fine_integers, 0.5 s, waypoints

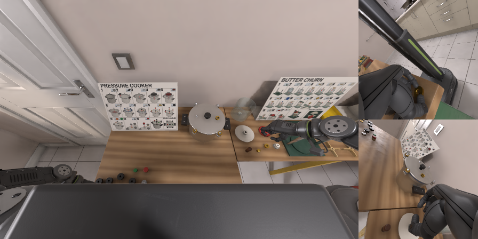R 336 -394 203, 0 0 -100, 65 76 0, 8, tips 15 25 91, 14 54 92, 5 36 62, -8 33 55, -18 33 50. L 122 406 -3, 0 0 -100, 50 87 0, 8, tips 14 -25 90, 15 -55 91, 5 -37 54, -8 -34 48, -18 -34 44. Base. Head 0 58. Camera 120 -1 694, 53 0 -85, 0 -100 0
33598,-39378,20264,10815,29481,-8,773,1450,2485,9056,1449,5419,9213,527,3617,6181,-847,3333,5519,-1768,3329,4981,12229,40625,-298,-8091,-30326,0,837,1427,-2498,8995,1496,-5495,9076,547,-3695,5398,-783,-3419,4839,-1780,-3395,4359,0,0,0,-14,10121

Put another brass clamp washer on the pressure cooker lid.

33613,-39359,20270,10842,29542,-41,802,1457,2490,9056,1439,5402,9203,524,3627,6202,-857,3346,5424,-1828,3332,4919,13424,39249,3661,-8102,-30348,-42,0,1531,-3469,8648,1663,-4433,8631,548,-3735,5328,-833,-3507,4734,-1776,-3485,4303,33,-68,0,-12,10120
